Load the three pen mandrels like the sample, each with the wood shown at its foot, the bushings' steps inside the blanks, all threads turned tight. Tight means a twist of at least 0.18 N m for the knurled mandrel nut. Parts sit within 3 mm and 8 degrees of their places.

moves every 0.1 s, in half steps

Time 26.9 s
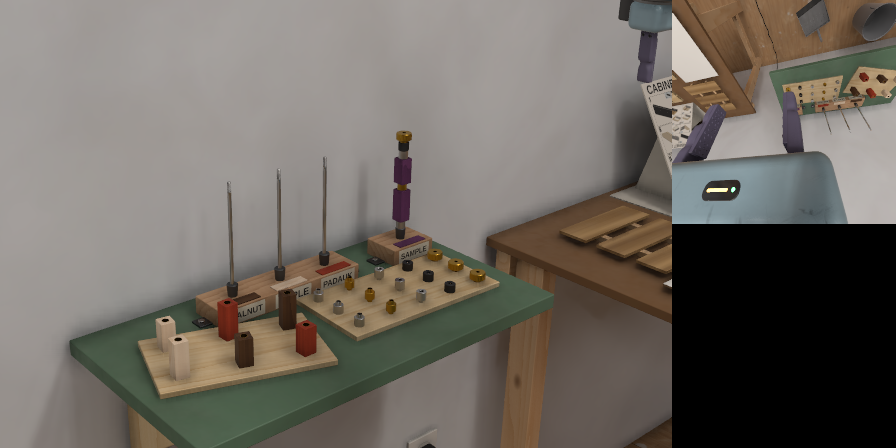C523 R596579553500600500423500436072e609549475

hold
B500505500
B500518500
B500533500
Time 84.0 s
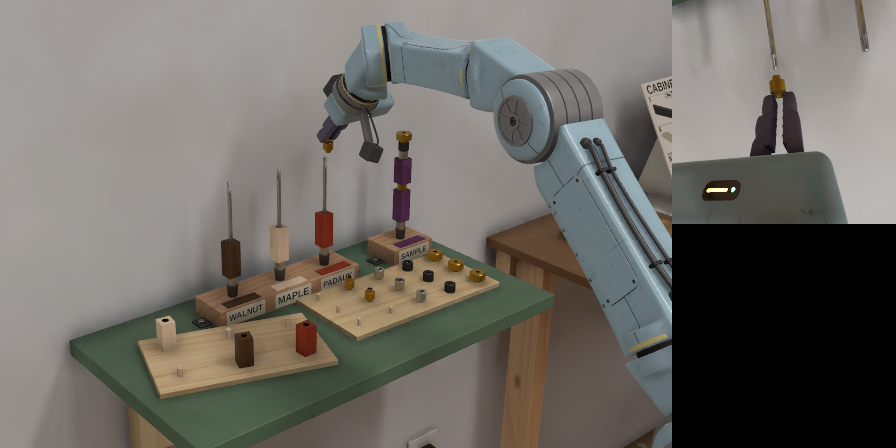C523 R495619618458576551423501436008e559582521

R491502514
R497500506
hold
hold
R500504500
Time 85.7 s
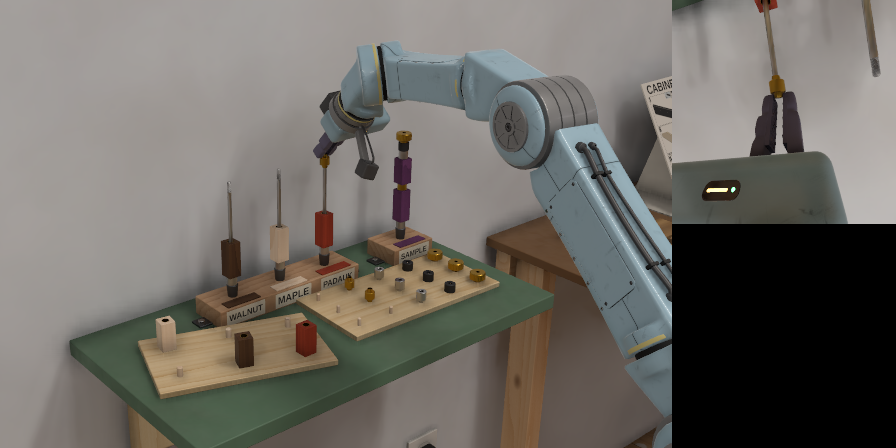C523 R494626619458575551423501436008e558584523

R499554501
R499568501
R499572501
R499580501
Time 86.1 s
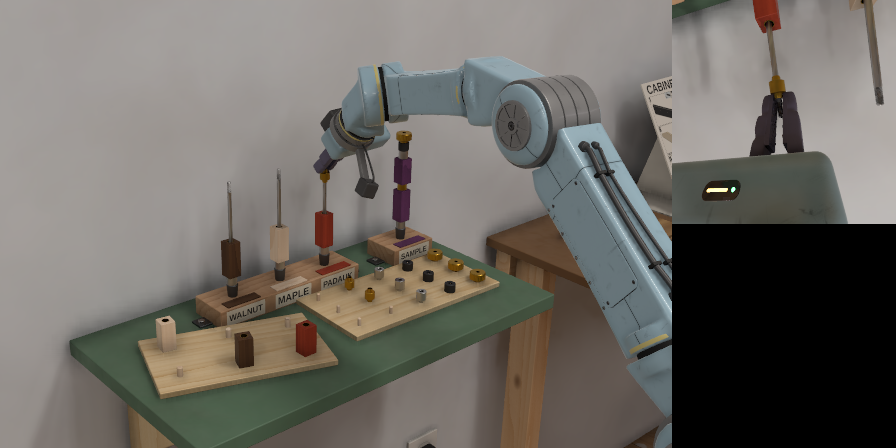C523 R495634619457573553423501436008e558584524

R497592503
R499586501
R499586501
R497578503
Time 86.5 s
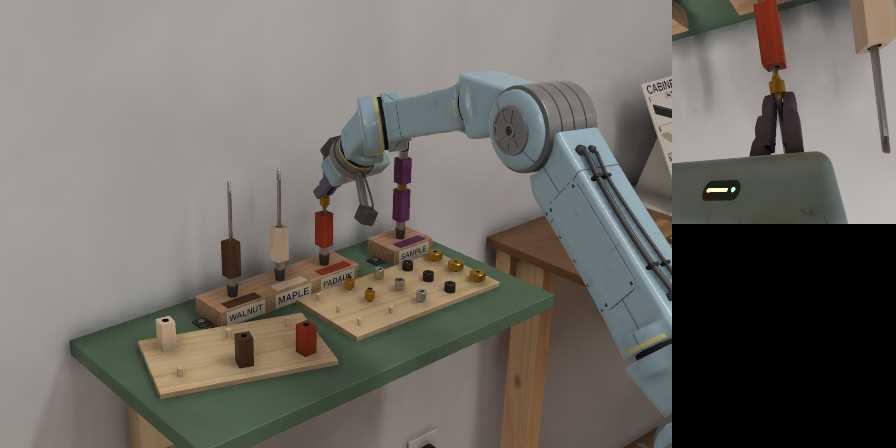C523 R495644619457573553423502436008e558586525

R499568501
R499554501
hold
hold
R499522501496500498500
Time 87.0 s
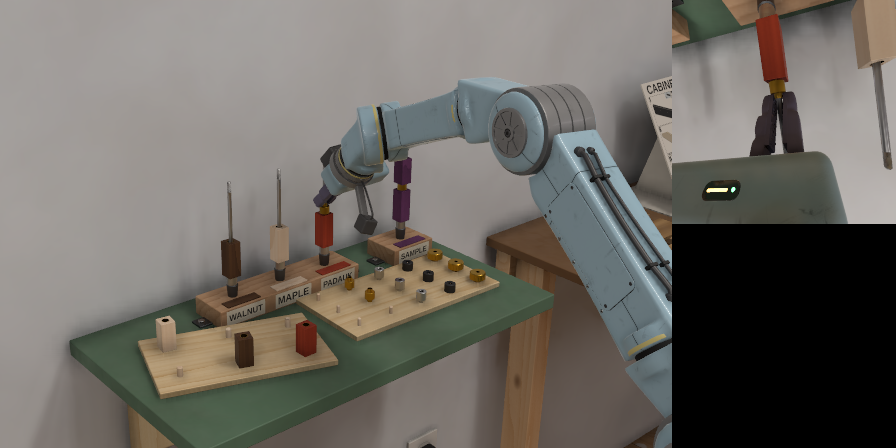C523 R495646619457573553423502436008e558587526

R500506500499500501509
R500502500
R500502500
hold
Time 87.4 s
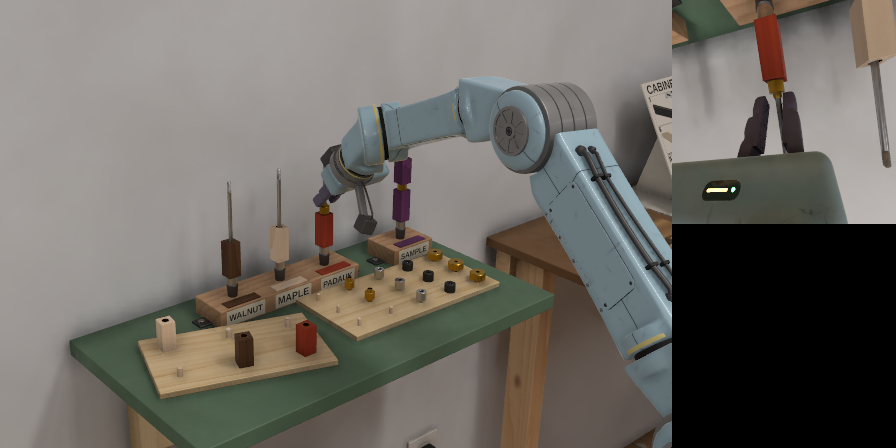C523 R494646619456573553423501436017e559587526

hold
R502498496
R503494489
R512492478
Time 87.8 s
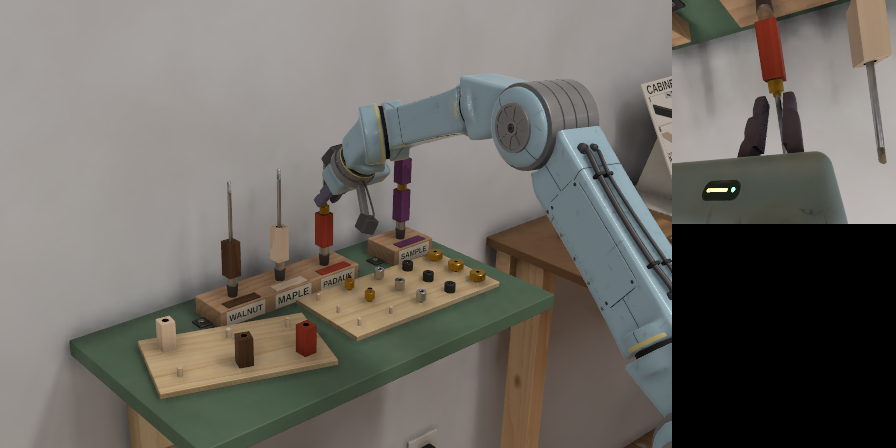C523 R495646617456573553423501436017e559586525

R524494470
R538504455500494500500
R544518444499486499500
R544536447499478499500
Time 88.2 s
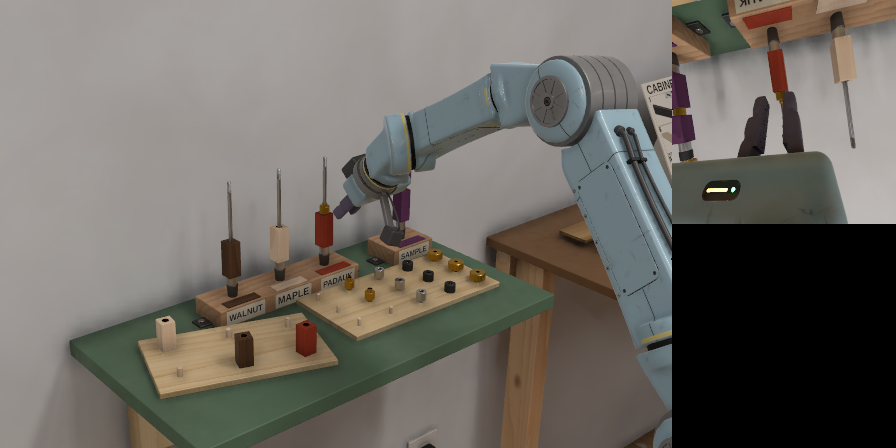C523 R503648607453573550428501431017e568577521

R536550454499472499500
R533558456497470497500
R530552459497472497500
R524540467499478499500
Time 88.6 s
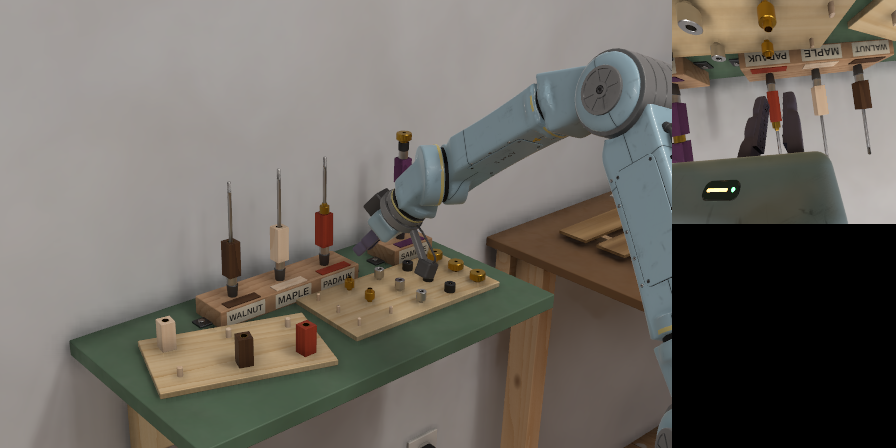C523 R510659598446575538444501417017e583578526

R517526480500486500500
R508516488497492500500
R503508494
R501502499500498500500
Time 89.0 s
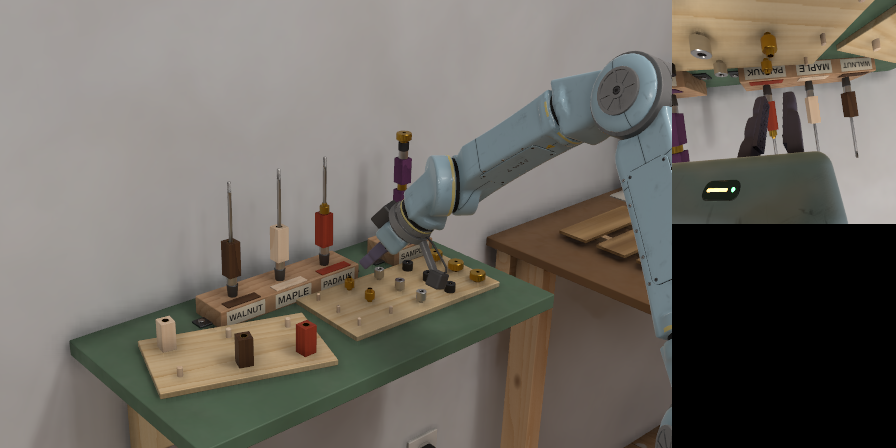C523 R512662595444575535448501414017e588580529

hold
hold
hold
R500522500
R500544500
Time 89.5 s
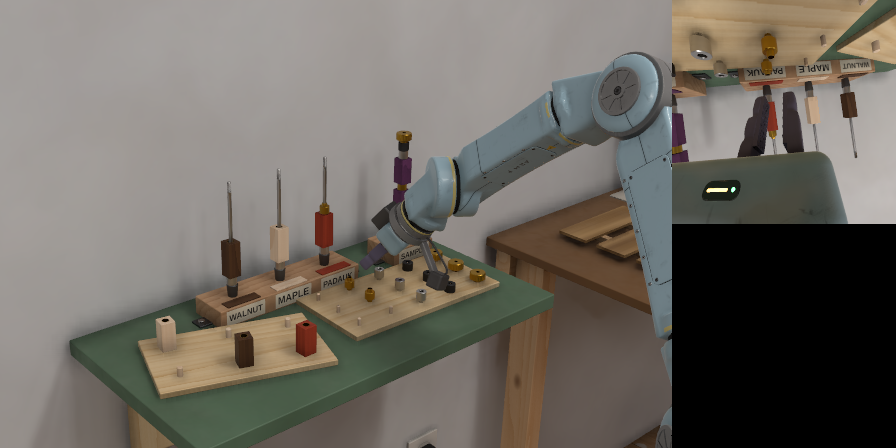C523 R512664595444575535449501414017e589581530

R499550501
R500542500
R501528501
R503512506
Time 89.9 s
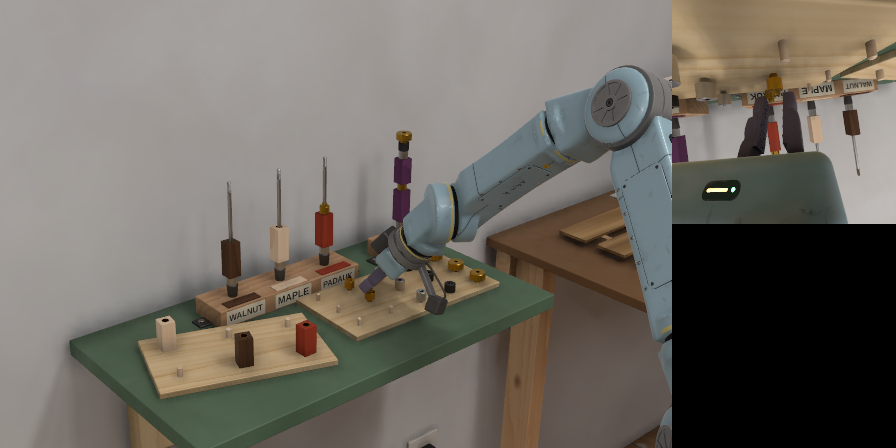C523 R512673596444575534449501414017e588585534

R503504503
hold
hold
R500502500500500500491
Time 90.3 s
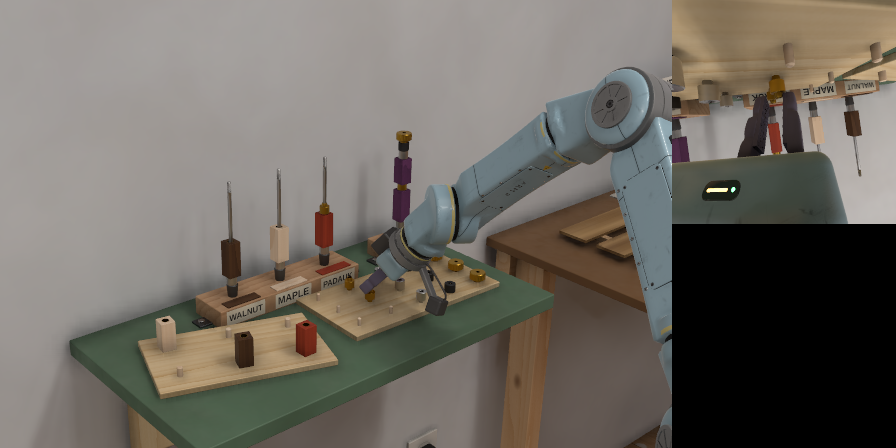C523 R512673596443575535449501414017e589586534

hold
hold
R500502500499500499497
R500500500
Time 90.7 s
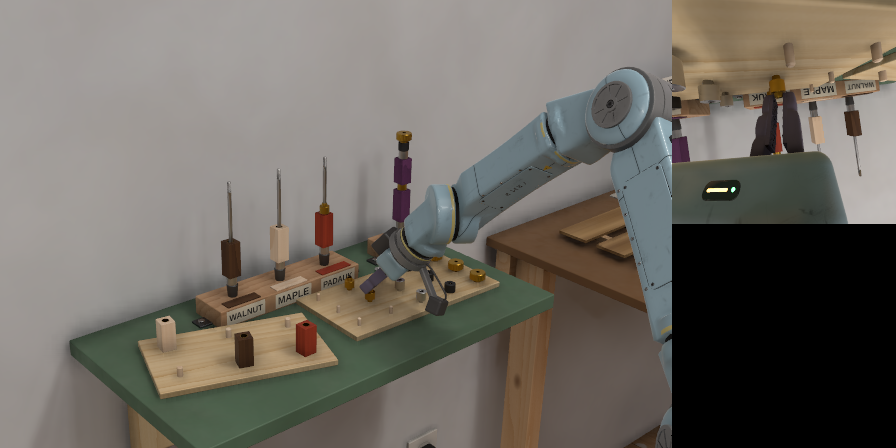C523 R512673596444575534449501414008e588586534

R500488500
R500470500
R497444500501502501500
R490426501500504500500
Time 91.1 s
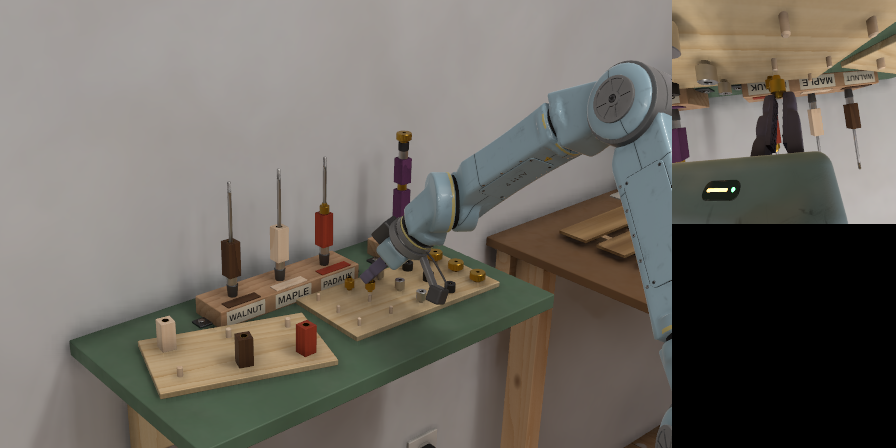C523 R512667596444575535448501415008e588582531

R473416500500508500500
R457418501500514500500
R450418502500518500500
R445416501500518500500
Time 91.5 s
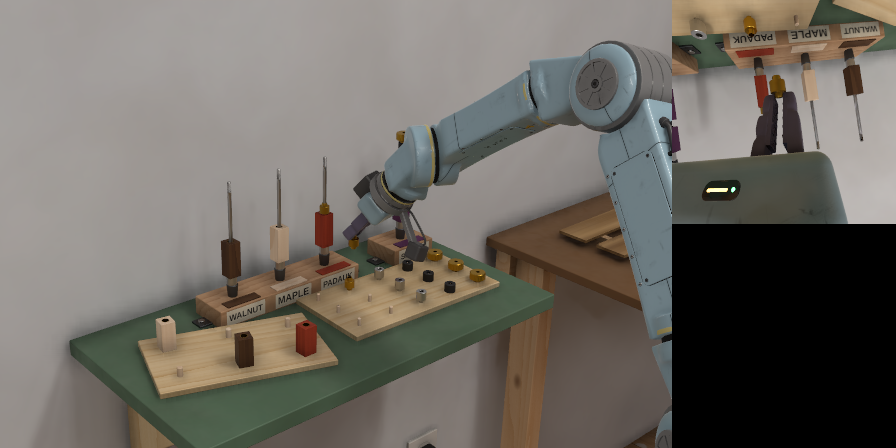C523 R504648596447575540440501420008e578574520

R448420502500518500500
R446420503500518500500
R445420501500518500500
R445422504501518499500
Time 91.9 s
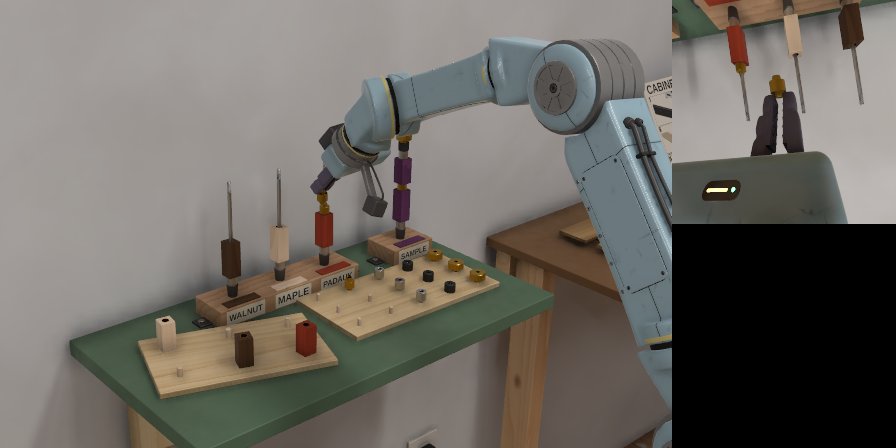C523 R492630597453575546430500429008e564571511

R440434517501516499500
R438450529500512500500
R449474533500508500500
R467494529
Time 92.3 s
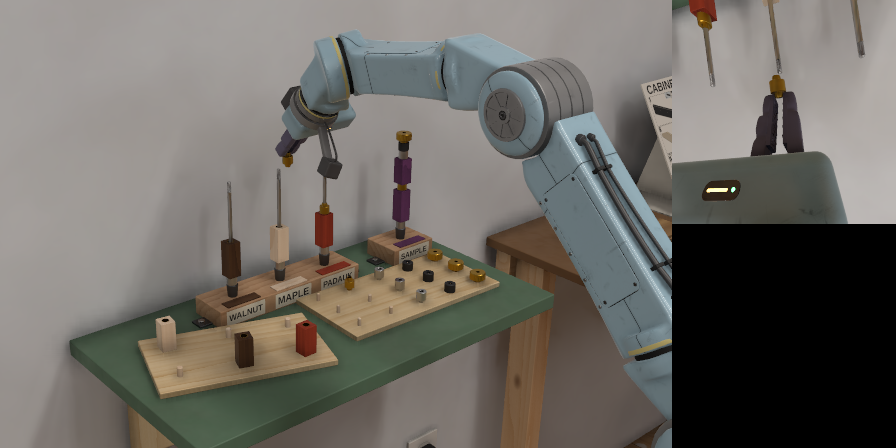C523 R480619602458575551423501436008e552578512

R482502522
R492502512
hold
R500500500
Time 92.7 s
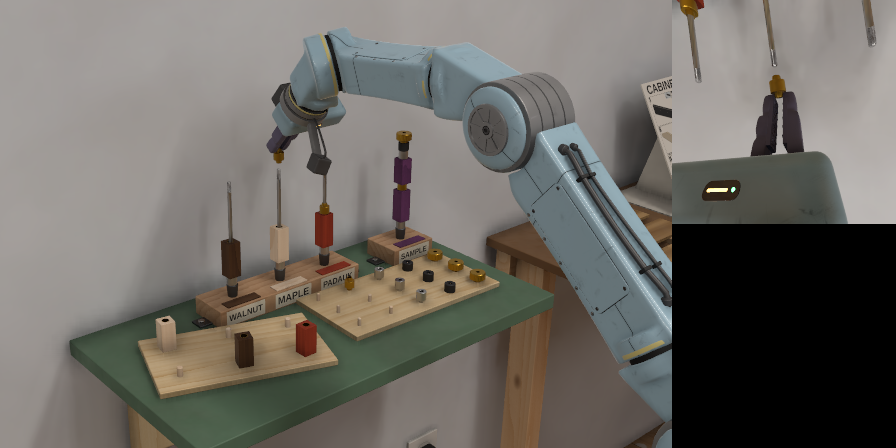C523 R477619605458575551423501436008e549582515

hold
hold
R500506500
R499510501
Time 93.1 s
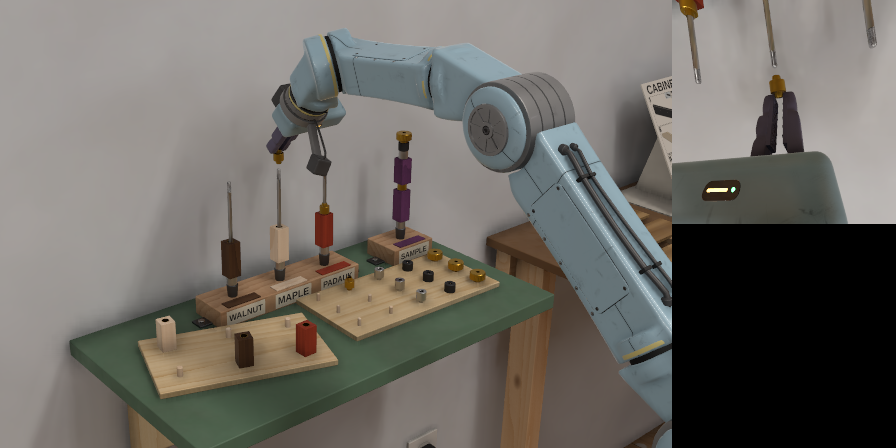C523 R477620605458575551423501436008e549582515

R500512500
R500512500
R500512500
R500514500
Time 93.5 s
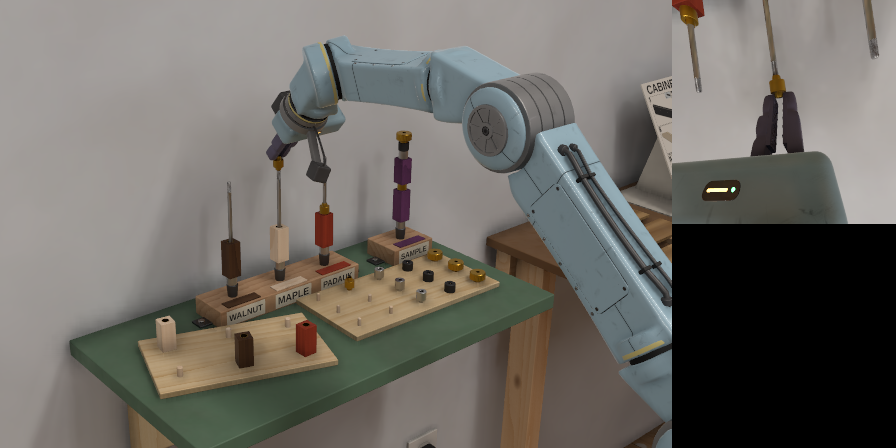C523 R477622605458575551423501436008e549582515

R500512500
hold
hold
hold
R499522501
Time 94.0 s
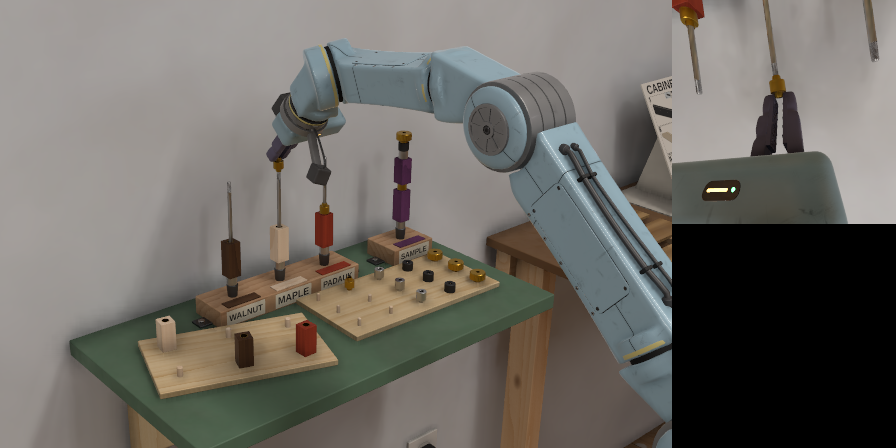C523 R477622605458574552423501436008e549582515

R499538501
R497558503
R497558503
R499564501
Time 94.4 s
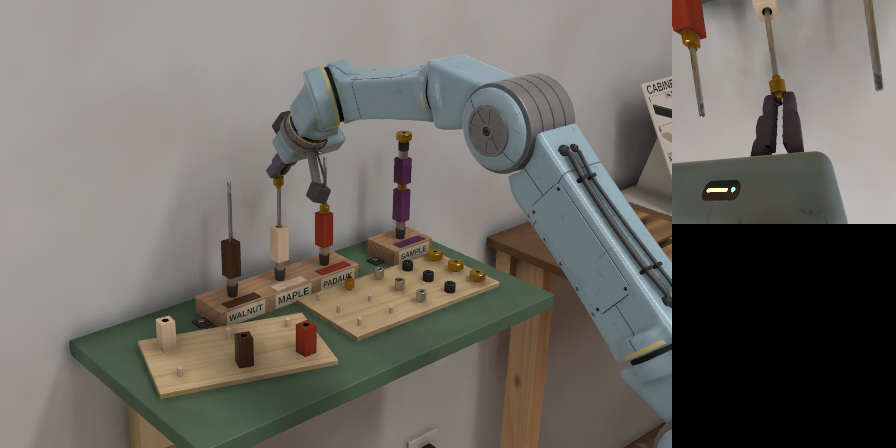C523 R477630605457574552423501436008e549582515

R499572501
R499580501
R499590501
R499586501
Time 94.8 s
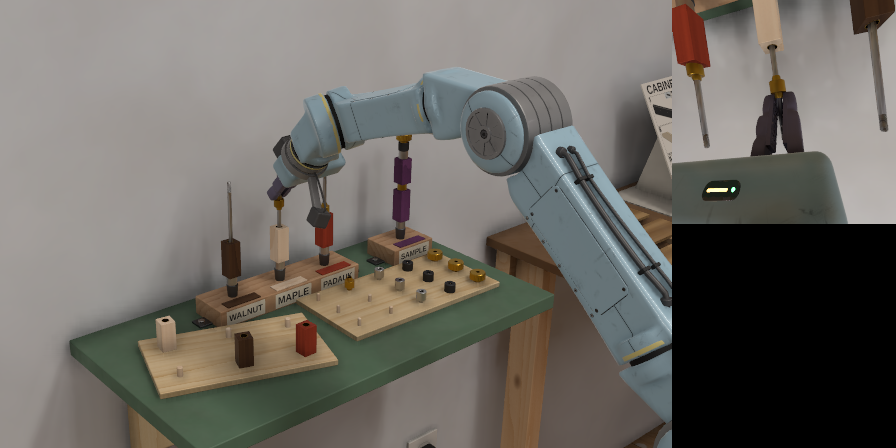C523 R477639605457573553423501436008e549583516

R499586501
R499574501
R499562501
R499552501
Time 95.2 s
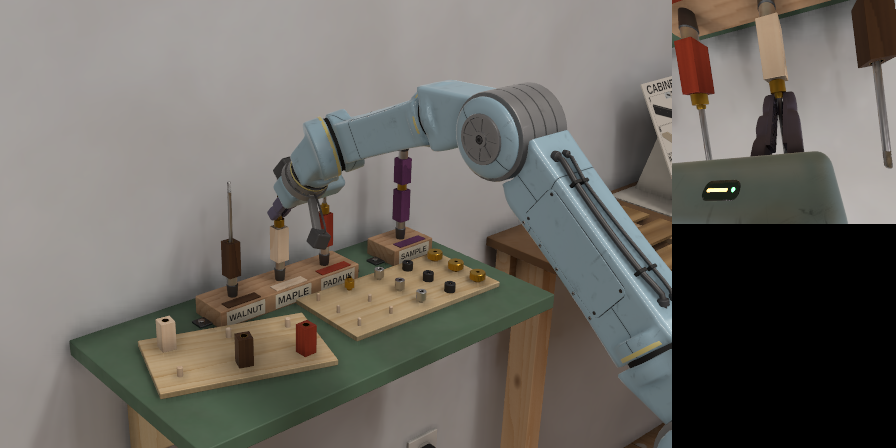C523 R477646605457573553423502436008e548586517

hold
hold
R499522501496500498500
R500506500499500501510
R500502500
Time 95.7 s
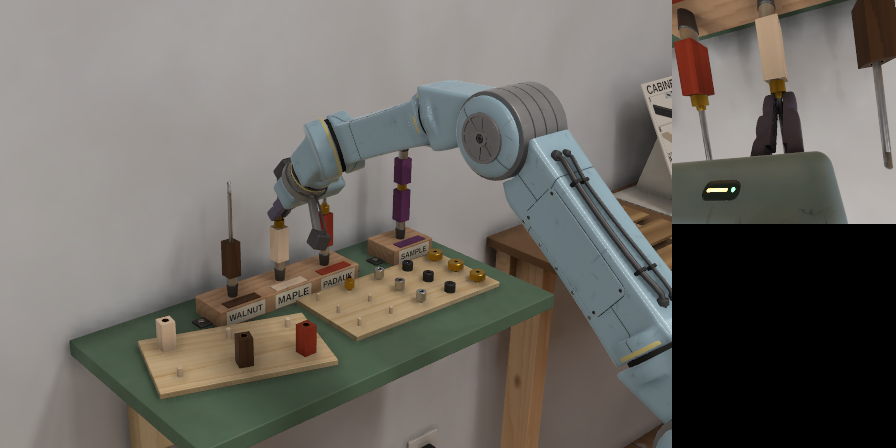C523 R477646605456572553423501436008e548585517

hold
hold
R501500501
R500498497
R502494490
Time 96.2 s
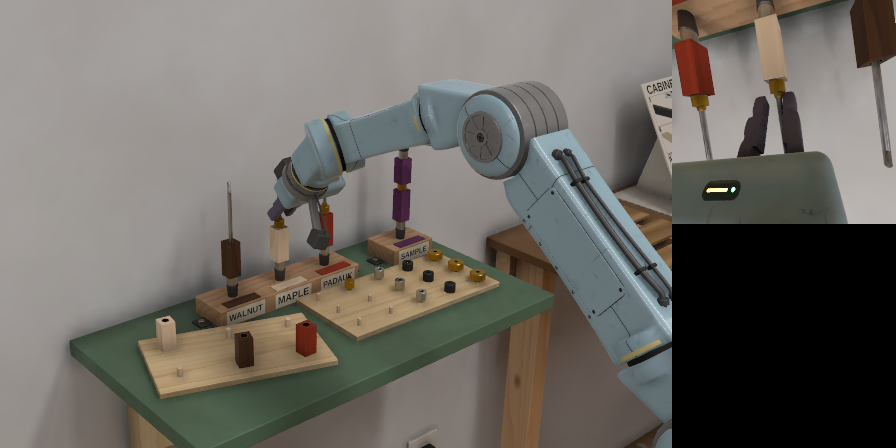C523 R477646605456573553423501436018e548585517

R512492478
R528494472500498500500
R548506476500492500500
R563524483499484499500
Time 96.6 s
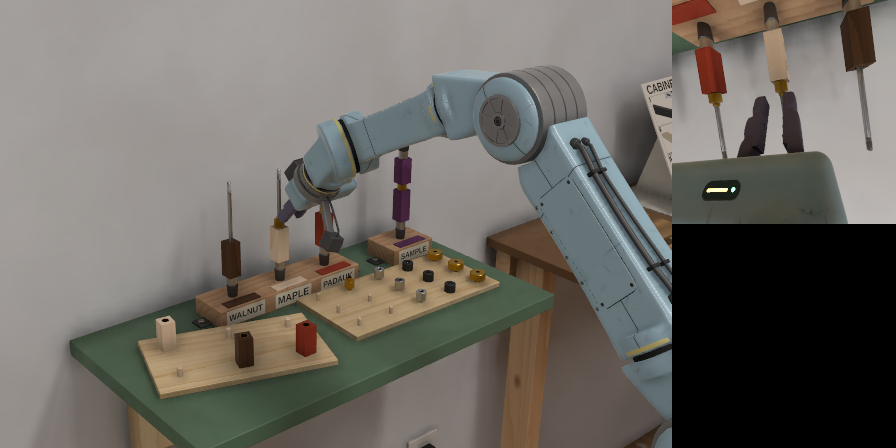C523 R483646599455573552425501434018e554579514

R566542502497478497500
R561550520497474497500
R561554529499472499500
R557550527499474499500
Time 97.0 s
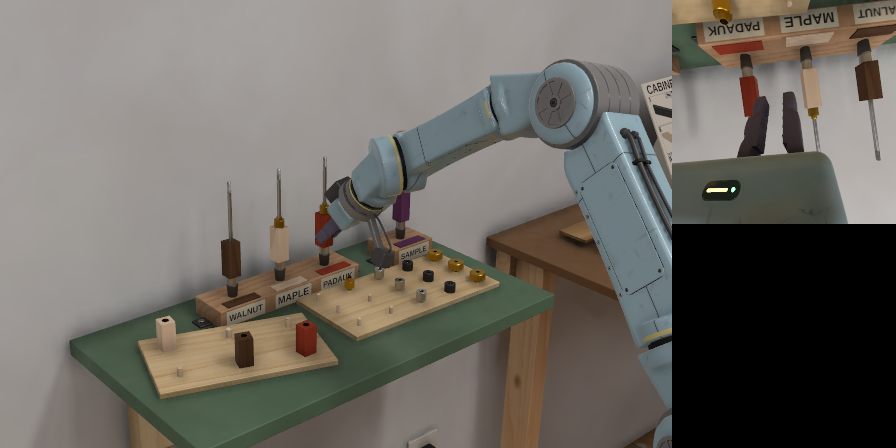C523 R497656602448574542439501421018e572581526

R543538521497480500500
R526524514497486500500
R515514505500492500500
R507508502
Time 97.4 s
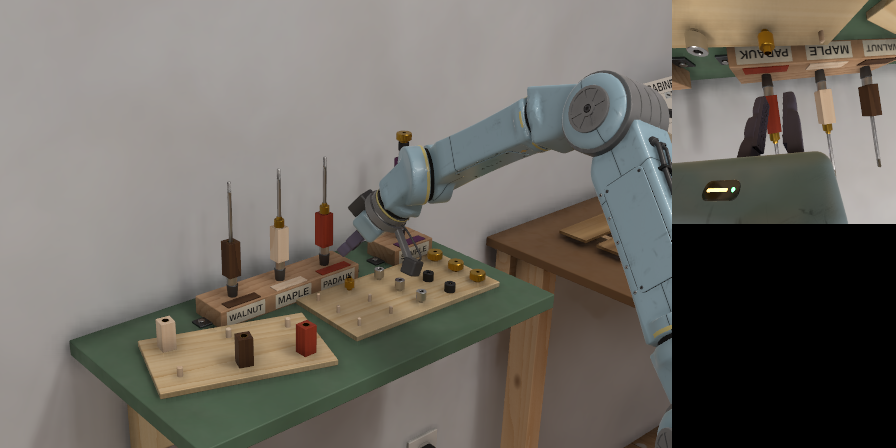C523 R504662605444575535448501415018e582587534

hold
R500502500
hold
hold
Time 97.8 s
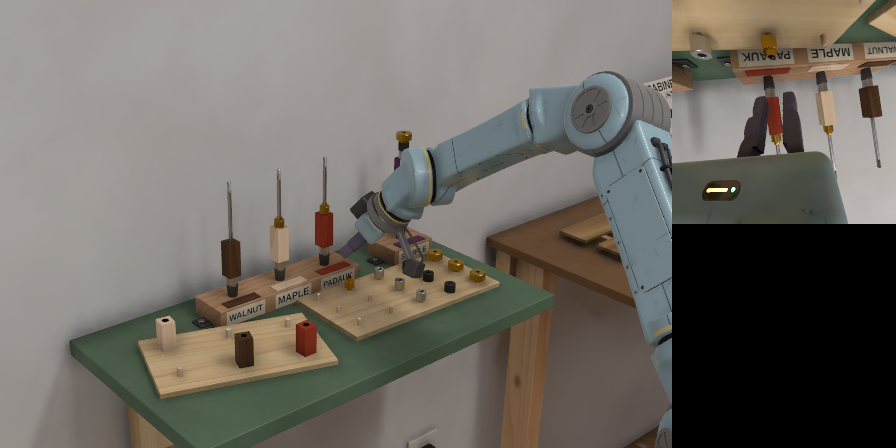C523 R504662605444575535448501415018e582587535

R500522500
R500542500
R501550501
R501540501
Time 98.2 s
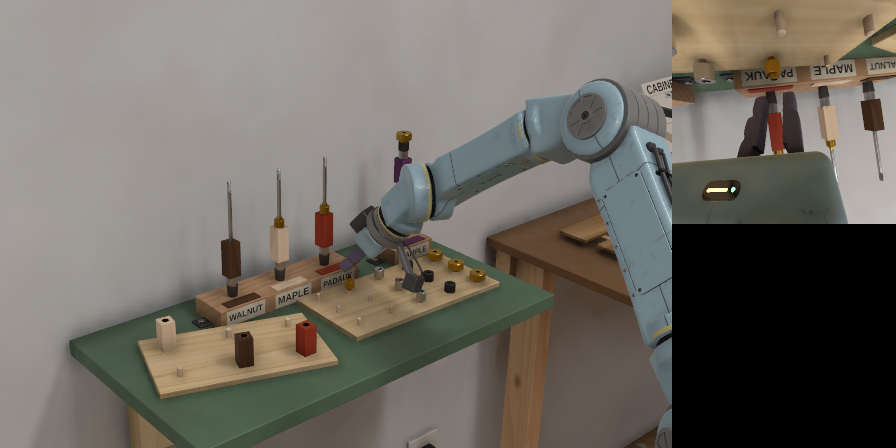C523 R504669606444575535448501415018e582590537

R503528503
R503514503
hold
R501502501
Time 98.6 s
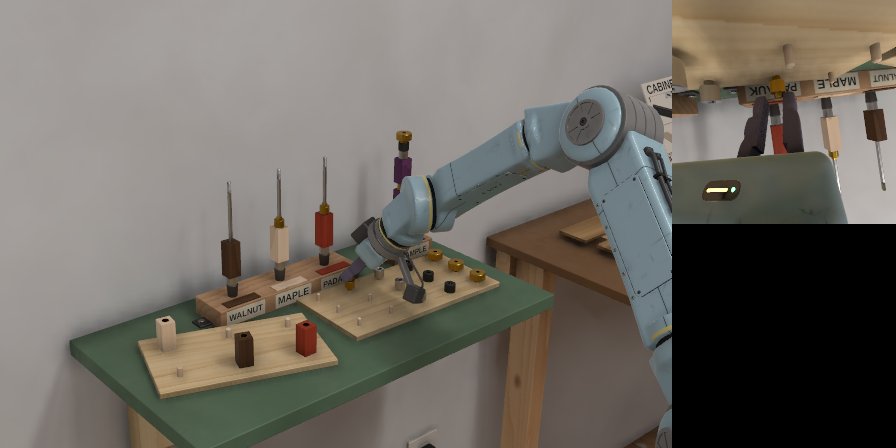C523 R505673606444575535448501415018e582593539

R499502501499498499491
hold
R500502500500500500500
hold
